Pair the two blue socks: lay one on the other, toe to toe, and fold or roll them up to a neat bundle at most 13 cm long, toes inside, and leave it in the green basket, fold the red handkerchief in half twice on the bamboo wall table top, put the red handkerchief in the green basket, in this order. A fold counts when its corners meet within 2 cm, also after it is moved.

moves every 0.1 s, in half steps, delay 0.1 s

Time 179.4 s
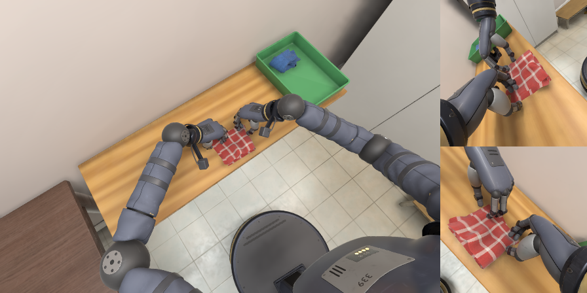C570 R521678333491598484420502559021t515529624i524565625m506564624r490541565l479540559e619657306 L495679321504600503418505443024t515473624i524434625m507434625r490460566l479461560e452622233

L503508503t503474490i498511496m499512495r500500497
L504506505t504468486i498516495m499515494r500500497l501500497
L504504505502500499500t502479490i498512496r500500497
L505504502i498513496r500500497l501499498
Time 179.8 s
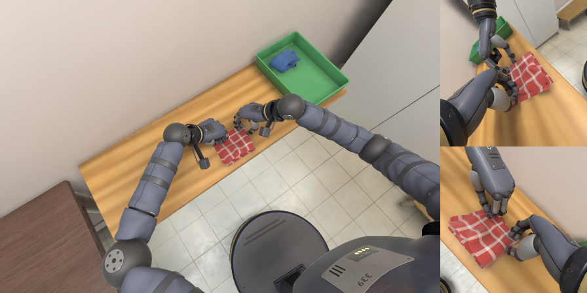C570 R521678333491598484420502559021t515529624i524565625m506564624r490541565l479540559e619657306 L497679322505600504418506443000t516453619i523441623m506446621r490460564l479461557e452622233

L505506502499500498500t503484492m500506497r500500497l500500498
L505506502499500498500t503486493m500506498r500500497l500500498
Lt502489496i499510497m500505499r500500497l500500498
Lt501493498i499508498m500504500l500499498
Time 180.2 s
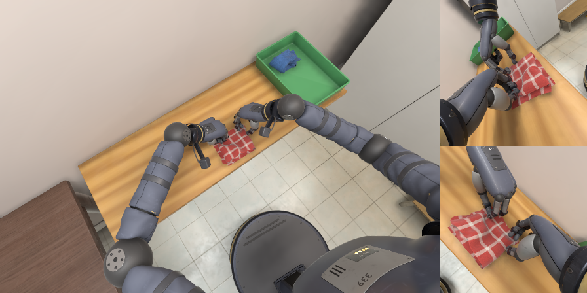C570 R521678333491598484420502559021t515529624i524565625m506564624r490541565l479540559e619657306 L498679322506600504418508443000t516449618i523444623m506448621r490460560l479460555e452623234

Lt501496499i499506498m500502500r500499498l500499498
Lt500500501i499504499m500501500l500499498
Lt500502502i500503500m500500501
L497504499499500503500t500506502i500499500m500497501r500500501l500500501
L494502496497500503500t500514503i500493501m501491502r500502503l500500503
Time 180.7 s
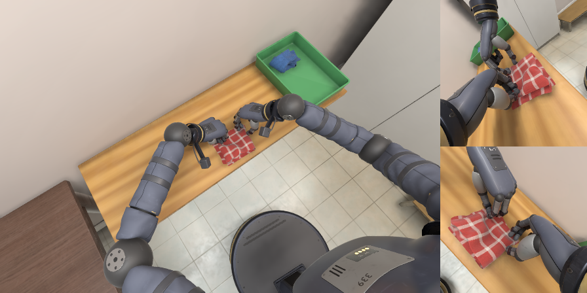C570 R521678333491598484420502559021t515529624i524565625m506564624r490541565l479540559e619657306 L498679322507600505418508443000t516451621i523445624m506447623r490459557l478459552e452623234

L493502492497500503500t499521504i501489501m501486502r500501506l501502506
L491502493t499518503i500489501m500488502
L493504494t499513501i500490500m500490501l500500503
L494502496498500501500t499512501i500493500m500493500r500500502l500500502
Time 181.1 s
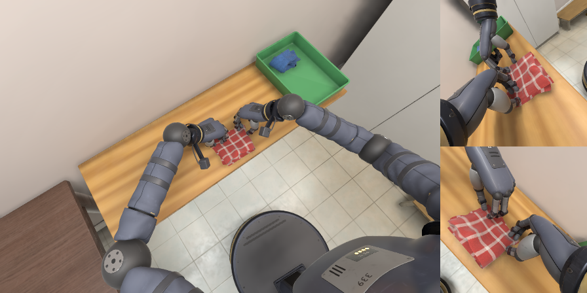C570 R521678333491598484420502559021t515529624i524565625m506564624r490541565l479540559e619657306 L496679321505600504418506443016t515466624i524435625m506435625r491461563l479461557e452622233

R503490501 L493488499497498503500t500512501i500497500l500500502
R503472503t500496500i500503500m500505501r500500501l500499501 L493472503497494503500i500501501r500500502
R504462505 L487468510499484503500t500501500i500502500m500501500
R505474502 L487482510499484503500t500497500i500502500m500503500
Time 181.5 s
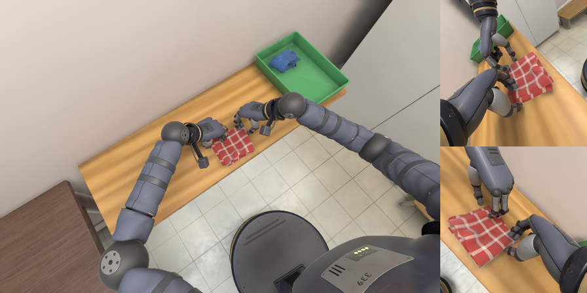C570 R522676334491598484420503559023t515528625i524566625m506565625r490541565l479539559e618656307 L495676321503600502419504441035t515478624i524429626m506428625r491461565l479461559e451620233

R502490499 Lt500496500
hold
hold
R501494502 L495498504500494500500
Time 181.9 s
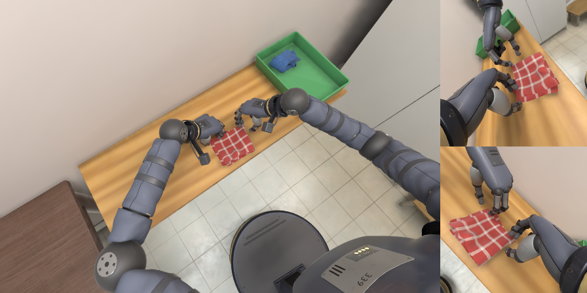C570 R522673334491598484420503559029t515525625i524568625m506569625r490541566l479539560e618655308 L493674322502600502424503436029t515475624i524431626m506431625r491460566l479461560e450619233

R501488502 L486494508498488501500
R500490500 L474490515498480501500
L466490522498472501500
R500500500 L466490522499472503500
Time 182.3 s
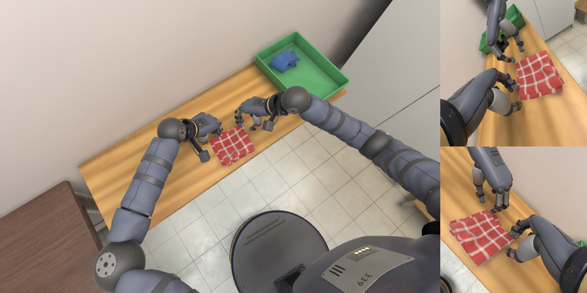C570 R522671334491598484420503559029t515525625i524568625m506569625r490541566l479539560e618654309 L490673324502600501430502429028t515475624i524431626m506431625r491460566l479461560e450617233

L473490518499478503500
L484494509499486503500
hold
L500498500500500500500
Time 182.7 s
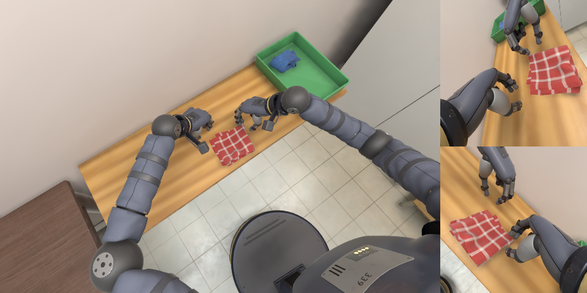C570 R522671334491598484420503559029t515525625i524568625m506569625r490541566l479539560e618654309 L484671328500600500443500418028t515475624i524431626m506431625r491460566l479461560e450615233

hold
hold
Lt499509500i497491500m498508500
Lt498512500i497485501m497507501
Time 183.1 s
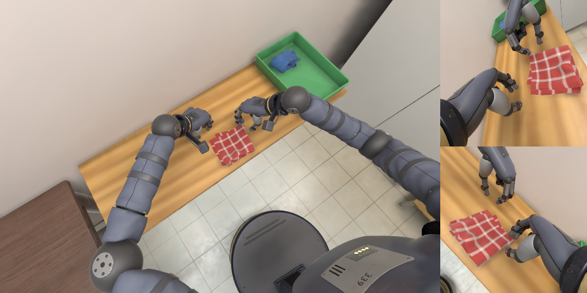C570 R522671334491598484420503559029t515525625i524568625m506569625r490541566l479539560e618654309 L484671328500600500443500418028t515475624i524431626m506431625r491460566l479461560e450615233

Li498485501m498507501
Li500485500m500508500
Li500485499
Li500485498m500504499
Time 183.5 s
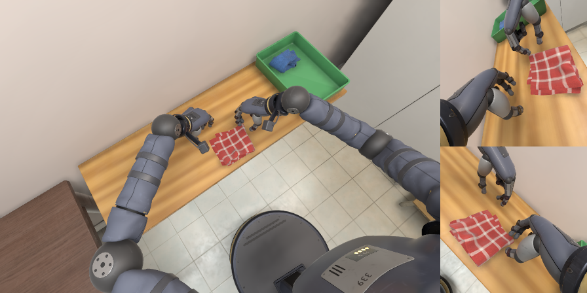C570 R522671334491598484420503559029t515525625i524568625m506569625r490541566l479539560e618654309 L484671328500600500443500418044t513486624i521413627m504441626r491460566l479461560e450615233

Li501485497
Li501486496
Li501489496
Li500492497
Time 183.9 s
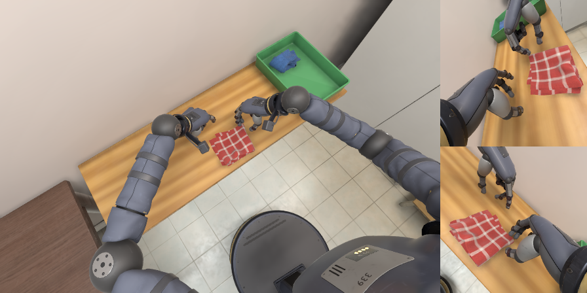C570 R522671334491598484420503559029t515525625i524568625m506569625r490541566l479539560e618654309 L484671328500600500443500418053t513487624i522393623m504445625r491460566l479461560e450615233

Li500495498
Li500497499
L503502501500502500500i500497499
L515504500498512501500
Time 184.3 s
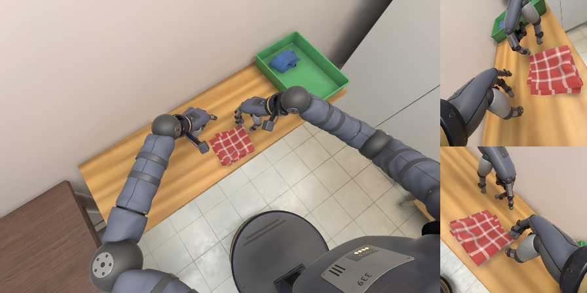C570 R522671334491598484420503559029t515525625i524568625m506569625r490541566l479539560e618654309 L484671328500600500442500418058t513487624i522384620m504445625r491460566l479461560e450615233

L530506499497522503500
L539506499497530503500
L542506498497532503500
L542508498495532504500
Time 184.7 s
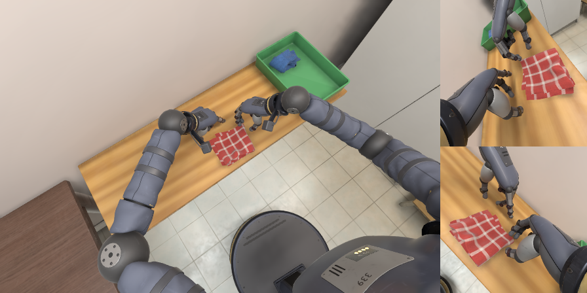C570 R522671334491598484420503559029t515525625i524568625m506569625r490541566l479539560e618654309 L491672328498600498429497430058t513487624i522384620m504445625r491460566l479461560e452616237

L540508499495532504500e522498532
L530508499497524503500
L519510499499514503500
L508516499500508500500
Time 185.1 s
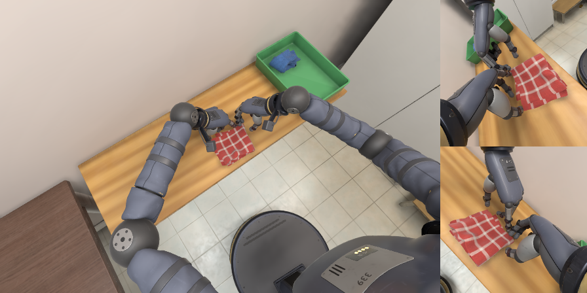C570 R523671334491598484420503559029t515525625i524568625m506569625r490541566l479539560e618654309 L498674328494600497416493446058t513487624i522384620m504445625r491460566l479461560e457617243

L504520498
L500512500
L500504500
hold
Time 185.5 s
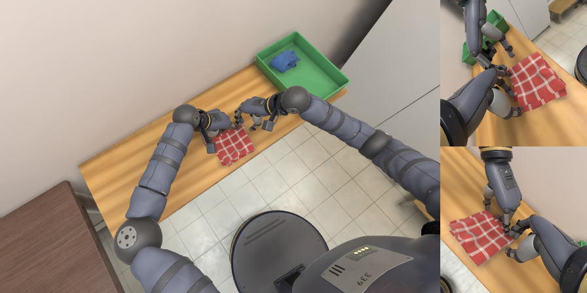C570 R522671334491598484420503559029t515525625i524568625m506569625r490541566l479539560e618654309 L499677327495600497415494448058t513487624i522384620m504445625r491460566l479461560e458619244

hold
Lt500498500i499507503
Li500509504
Li500514505
L500500500i502515504
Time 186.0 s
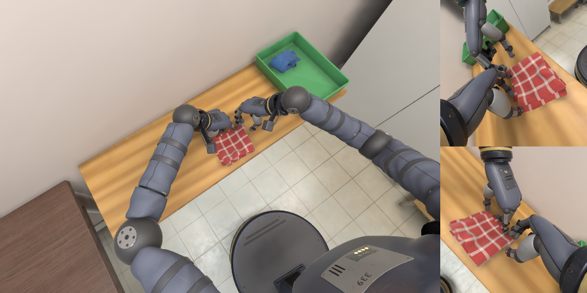C570 R522671334491598484420503559029t515525625i524568625m506569625r490541566l479539560e618654309 L499677327495600497415494448052t513486624i521392623m504445625r491460566l479461560e458619244

Li503515504
Li503515502
Li502515501
Li500515500
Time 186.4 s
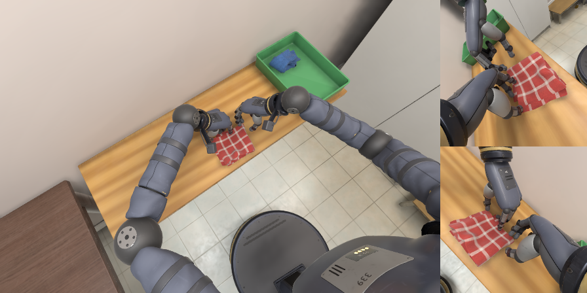C570 R522671334491598484420503559029t515525625i524568625m506569625r490541566l479539560e618654309 L499677327495600497415494448041t513485624i524413629m504445625r491460566l479461560e458619244

Li499515499
Li498515498
Li498515497
Li498514496
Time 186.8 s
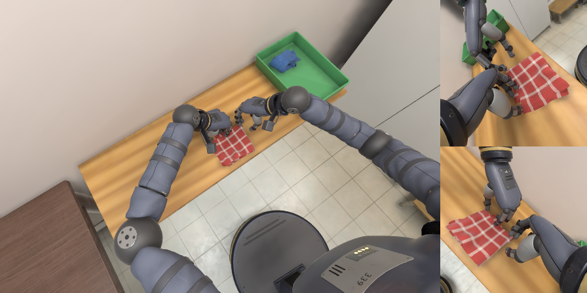C570 R522671334491598484420503559029t515525625i524568625m506569625r490541566l479539560e618654309 L499677327495600497415494448031t513485624i524433628m504445625r491460566l479461560e458619244

Li498514495
L500504500500498500500i498513495
L500508500501496497500i499510495
L500512500501496497500i499506496
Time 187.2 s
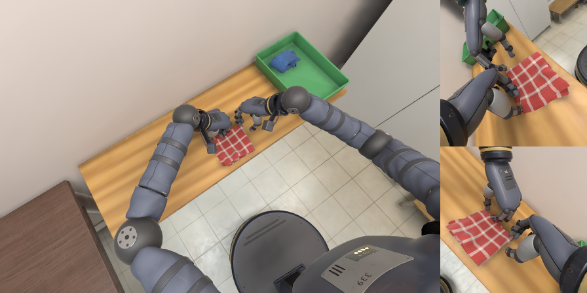C570 R522671334491598484420503559029t515525625i524568625m506569625r490541566l479539560e618654309 L499677328495600497415494447022t513485624i521452622m504445625r491460566l479461560e458619244

L500512500501496497500i500504497
L503508501i500503497
Li500503497
L500504500500500500500i499503497
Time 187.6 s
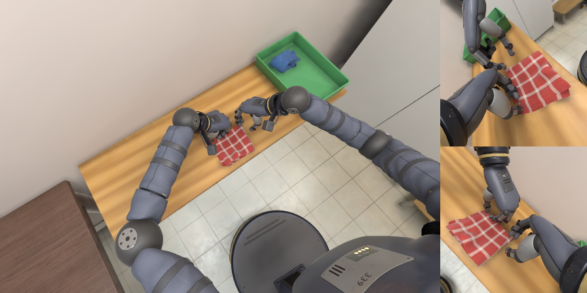C570 R522671334491598484420503559029t515525625i524568625m506569625r490541566l479539560e618654309 L499679328497600497417496445017t513485624i521459618m504446624r491460566l479461560e458620243

Li499503497
Li499502497
Lt502483500
Li500502496
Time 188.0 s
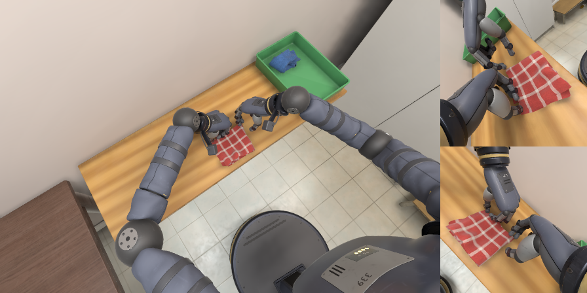C570 R522671334491598484420503559029t515525625i524568625m506569625r490541566l479539560e618654309 L499679328497600498417496445015t513485624i519463613m504446624r491460566l479461560e458621243

L499504498t503483500
Li500502496
Li500503496
Lt501494499i500504495
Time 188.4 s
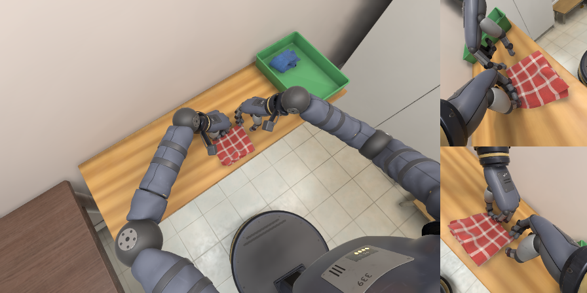C570 R522671334491598484420503559029t515525625i524568625m506569625r490541566l479539560e618654309 L499679328496600498417496445002t515471626i520463610m504445625r491460566l479461560e458620243

Li499504495
Li499505494
hold
Li500505494
hold
Li500505494
Li499505494
Lt503480495i499504494m501507495
Li499505493
Li499506493
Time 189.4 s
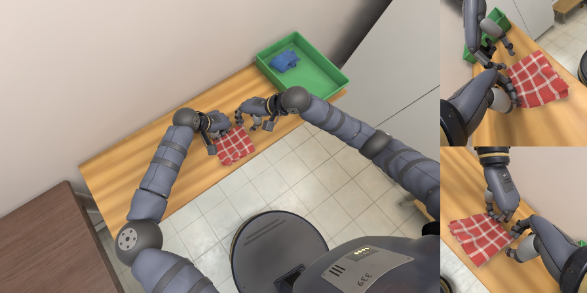C570 R522671334491598484420503559029t515525625i524568625m506569625r490541566l479539560e618654309 L499679328496600498417496445000t515469625i520463606m505449622r491460566l479461560e458620243

Li499508492
Li499508491
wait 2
Li499508491
hold
Li499508491
Li499508491
hold
Li499508491
L502498499
L502484499i499508491
L500474500
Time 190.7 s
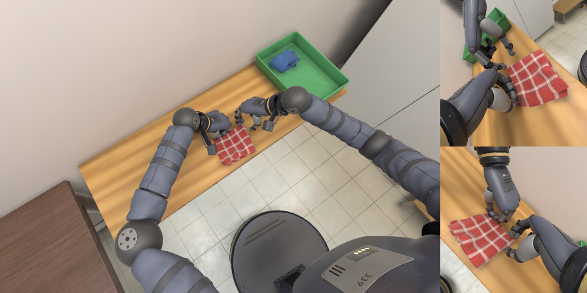C570 R522671334491598484420503559029t515525625i524568625m506569625r490541566l479539560e618654309 L499679328496600497417495445000t515468625i520463603m505452620r491460566l479461560e458620243

L500470500i499508491
L500478500
L500490500i499508491
Li499508491
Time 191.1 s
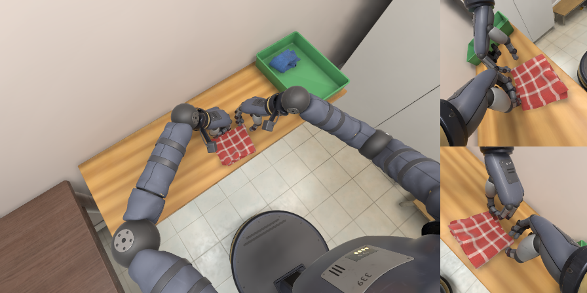C570 R522671334491598484420503559029t515525625i524568625m506569625r490541566l479539560e618654309 L499674328497600498417496445000t516468625i520463602m505452620r491460566l479461560e457618243

hold
Li499508491
L489498500502494499500t499507499i503476521m501480505
L472494501502482499500i503473522
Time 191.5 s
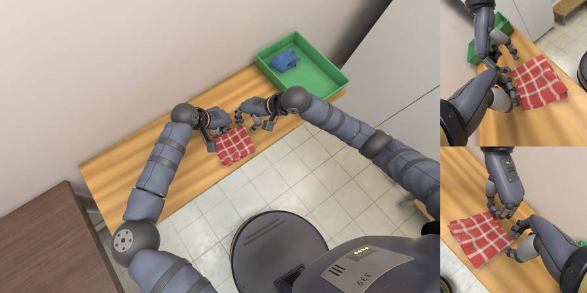C570 R522671334491598484420503559029t515525625i524568625m506569625r490541566l479539560e618654309 L499673328497600498417496445000t516467625i520463602m505451620r491460566l479461560e457618243

L457492500503472497500i503477517e478488472
L451492501503466497500i502486505
L451492501503468497500
L455492501503472497500
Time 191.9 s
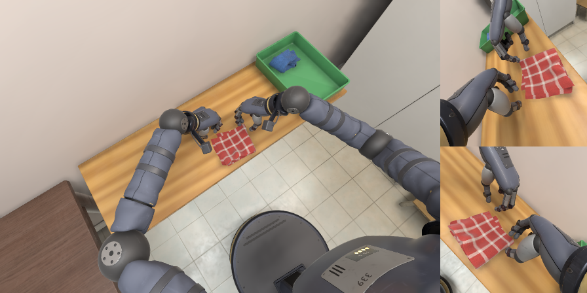C570 R522671334491598484420503559029t515525625i524568625m506569625r490541566l479539560e618654309 L489672328499600499431498428026t515474624i523435624m506432625r491460566l479461560e453616238

L470494501502480499500
L487498501
L497500499500498500500
L500500500
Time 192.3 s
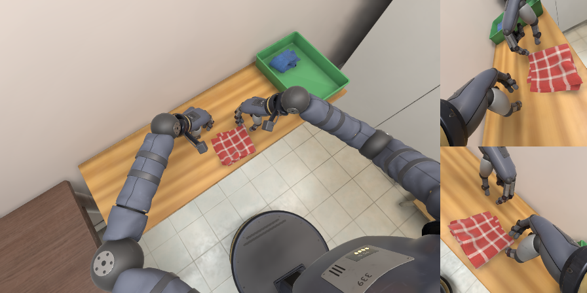C570 R522671334491598484420503559029t515525625i524568625m506569625r490541566l479539560e618654309 L484671328500600500440500420028t515475624i524432625m506432625r491460566l479461560e450615234

hold
Lt499507500i498506500m498507501
hold
Li498506500m499508500
Lt500502500i499507500m500506499
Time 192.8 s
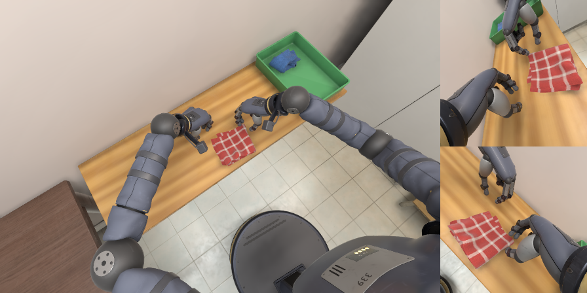C570 R522671334491598484420503559029t515525625i524568625m506569625r490541566l479539560e618654309 L484671328500600500440500420028t514479624i522436625m504437626r491460566l479461560e450615234

Li499507500
Li500504500
Li500501500
hold
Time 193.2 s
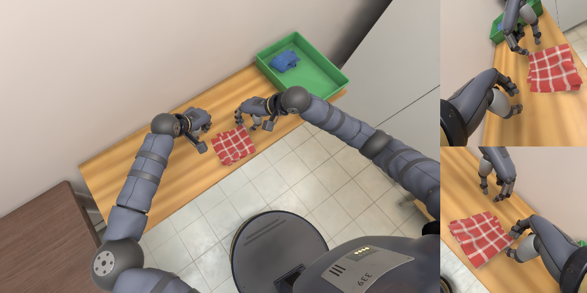C570 R522671334491598484420503559029t515525625i524568625m506569625r490541566l479539560e618654309 L484671328500600500440500420023t514481624i521443625m504443625r491460566l479461560e450615234

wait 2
R496504495494502507500 L511502500496508495500
R493508488489504515500 L522502500491516489500
R492510486488506518500 L529504501488520486500
R490510485488506518500 L532504500485522484500
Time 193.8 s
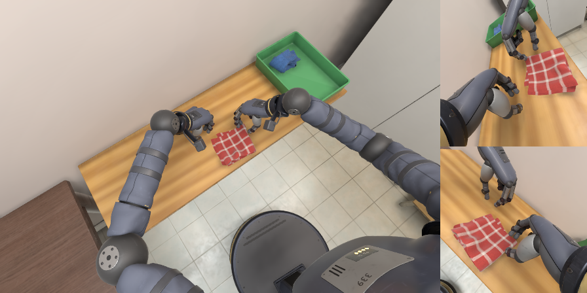C570 R521672332484596479421500561029t515525625i524568625m506569625r490541566l479539560e619656307 L487671328505600495434500425023t514481624i521443625m504443625r491460566l479461560e452617236

R490508485488504518500 L532504500485524484500
R492508490491504515500 L530502501487524484500
R496504495 L529504501487522484500
L524504501488520486500
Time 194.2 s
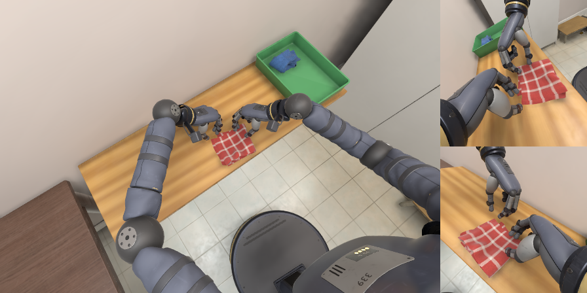C570 R519674330472592473423496564029t515525625i524568625m506569625r490541566l479539560e621660302 L495672328516597483421502438023t514481624i521443625m504443625r491460566l479461560e458619244

R500500500498500501500 L517508500492512490500
L511514500496506495500
L504520498
L502520499
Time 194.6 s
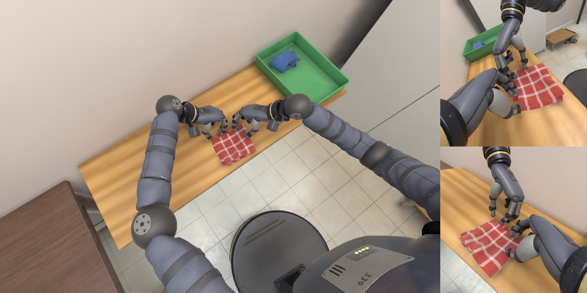C570 R519674330472592472423496564029t515525625i524568625m506569625r490541566l479539560e621661302 L498674327520595476417504445023t514481624i521443625m504443625r491460566l479461560e464621250

L500512500
hold
L500500500
hold
L500502500
L500510500
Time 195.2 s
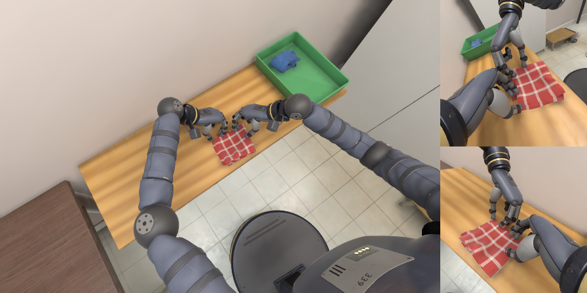C570 R519674330472592472423496564029t515525625i524568625m506569625r490541566l479539560e621661302 L498677327520595476417504445023t514481624i521443625m504443625r491460566l479461560e465623251

L503518501
L503514501
L500506500
R500500500 Lm499498502
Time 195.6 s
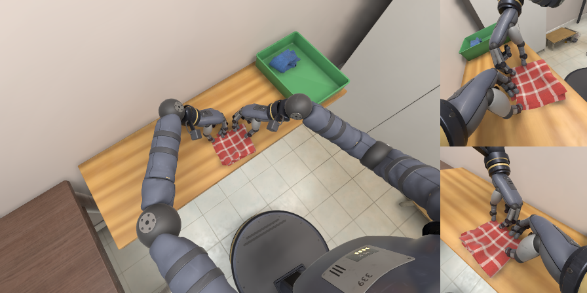C570 R519674330472592472423496564029t515525625i524568625m506569625r490541566l479539560e621661302 L499679328520595477417504445022t514481624i521443625m504444624r491460566l479461560e466624251

Lm499497503
Lt502487500m499496502
Lt502485501m500494502
Lt502485500m501493501
Lm501493501
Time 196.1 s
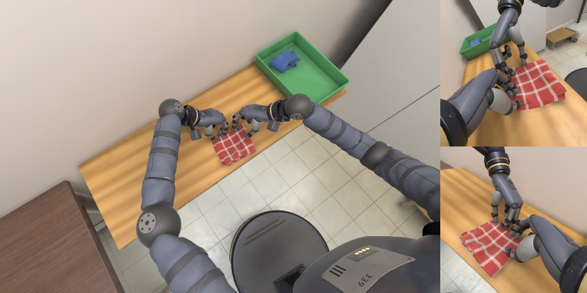C570 R519674329472592472423496564029t515525625i524568625m506569625r490541566l479539560e621661302 L499679328520595477417504445011t516470625i521443625m504444624r491460566l479461560e466624251

Lm501493501
hold
Lm499496503
Lm498501502
Lm498505501
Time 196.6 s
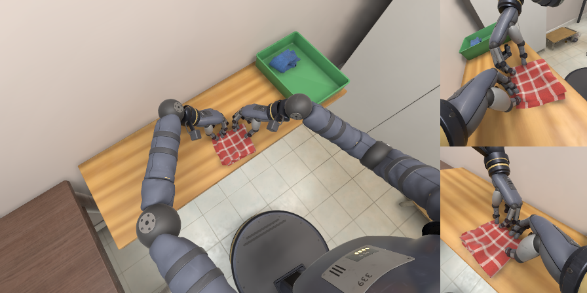C570 R519674329472592472423496564029t515525625i524568625m506569625r490541566l479539560e621661302 L498679328520595477417504445008t516464624i521443625m505440623r491460566l479461560e466624251

Lm499506500
Lm500506500
hold
Lm501498501
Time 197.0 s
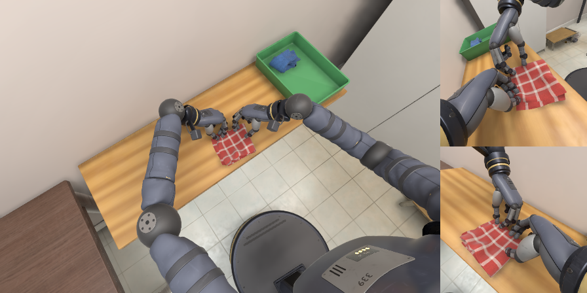C570 R519674330472592472423496564029t515525625i524568625m506569625r490541566l479539560e621661302 L499679328520595477417504445004t516464624i521443625m503447624r491460566l479461560e466624251

Lm502492501
Lt498518500i500499500m501489503
Lm499487504
Lt498519499m496487505
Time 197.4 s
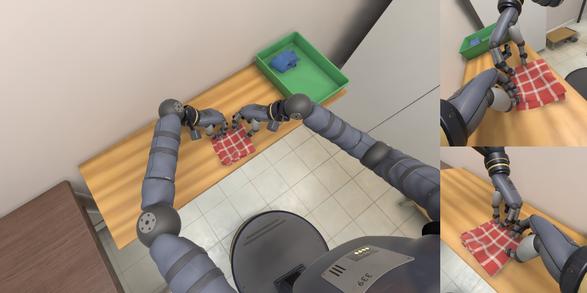C570 R519674330472592472423496564029t515525625i524568625m506569625r490541566l479539560e621661302 L498679328520595477417504445008t516467624i521443625m505444623r491460566l479461560e466624251

R500500500 Lt498516499m496490504
Lt499504499m496494503
Lt500497500m497498502
Lm499502502
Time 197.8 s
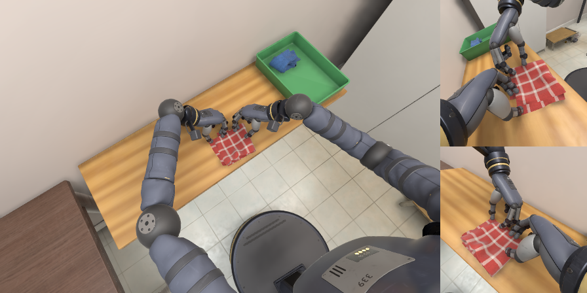C570 R519673329472592472423496564029t515525625i524568625m506569625r490541566l479539560e621661302 L498678328520595477417504445032t514488624i521442625m502440625r491460566l479461560e466624251

Lm501505501
Lt500498501m503506501
hold
Lm502500501
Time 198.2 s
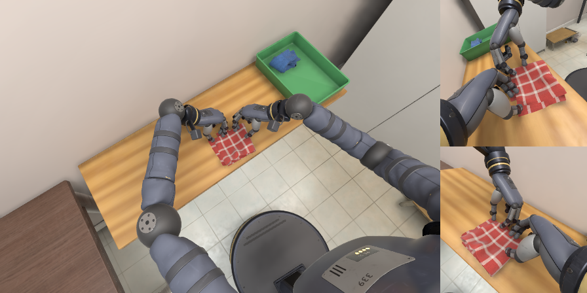C570 R519674329472592472423496564029t515525625i524568625m506569625r490541566l479539560e621661302 L499678328520595477417504445023t514482624i521442625m503445625r491460566l479461560e466624251

Lm501494502
Lm500491501
L501506497497500503500m499492500
L502504499492500507500m497491501
